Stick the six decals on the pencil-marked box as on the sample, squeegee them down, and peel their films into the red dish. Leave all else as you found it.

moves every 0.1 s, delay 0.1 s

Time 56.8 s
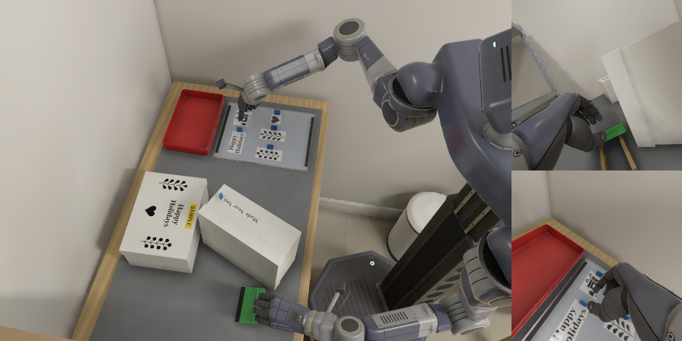C557 R489781495477596486513518598008t515530625i515563625m507544574r490540566l478538559e571702491 L508781330452580537582556486020t515471625i521436626m504435625r488435622l472433609e629764318

R507516542500513502500e503510499
R506512531500510502500
R504507520501506501500
R502503510501503500500
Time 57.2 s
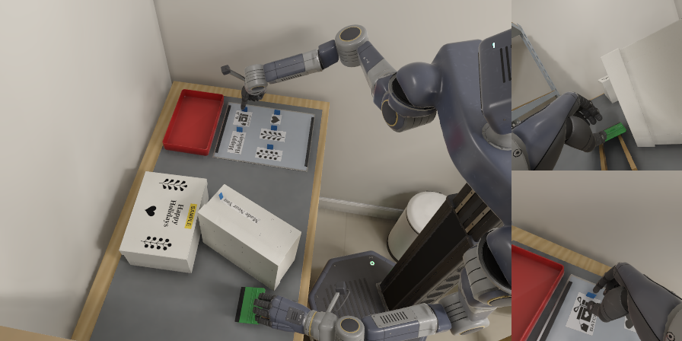C557 R492787511472595489528519594008t515530625i515563625m507544574r490540566l478538559e572706491 L508781330452580537582556486020t515471625i521436626m504435625r488435622l472433609e629765318

hold
hold
hold
R502504497501500501500t500502500
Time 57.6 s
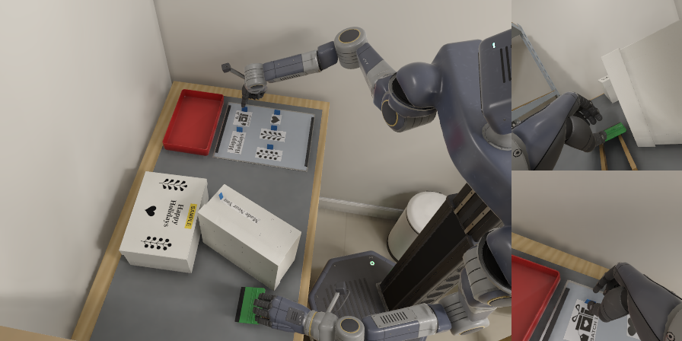C557 R492788513472596491531518593008t515530625i515563625m507544574r490540566l478538559e571706490 L508781330452580537582556486020t515471625i521436626m504435625r488435622l472433609e629765318

R503510495t500506499i500496499m500499499r500500499l501501500
R502512495t500502500i500498500m500499500r500500501
R501510496t500504499i500497499m500500499r500500499
R501506497t500498500i500501501m500500501r500500501
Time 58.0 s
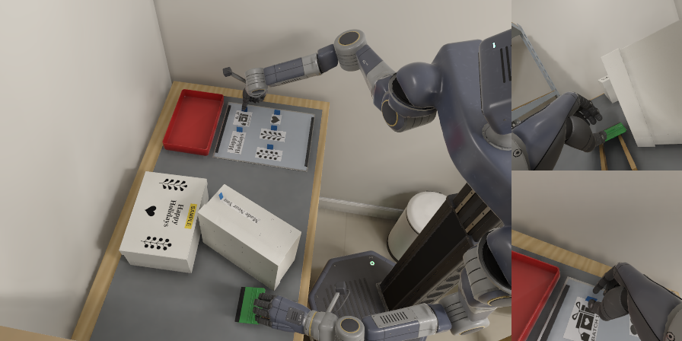C557 R492792512471595491531518594003t515534624i516561625m507543574r490540566l479539559e571709490 L508781330452580537582556486020t515471625i521436626m504435625r488435622l472433609e629765318

hold
hold
Rt500503500i500496500
Rt500504500i500494500
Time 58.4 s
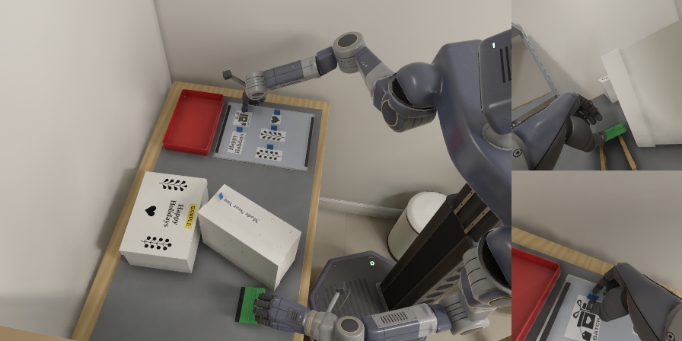C557 R492794512472595491531518594005t515532624i516562626m507543575r490540566l479539559e571710490 L508781330452580537582556486020t515471625i521436626m504435625r488435622l472433609e629765318

Rt500505500
Rt500504500i501494500
Rt500504500i501494499
Rt500504500
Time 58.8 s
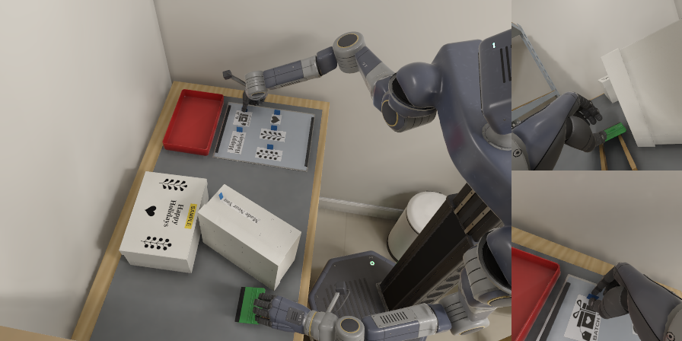C557 R492794512472595491531518593000t515538624i516555626m507543575r490540566l479539559e571710490 L508781330452580537582556486020t515471625i521436626m504435625r488435622l472433609e629765318

Rt500504500
Rt500501500
Rt501505498i501494498m500500498r500500498l500500499
Rt501506497i501492497m500500497r500500497l500500497
Rt500507497
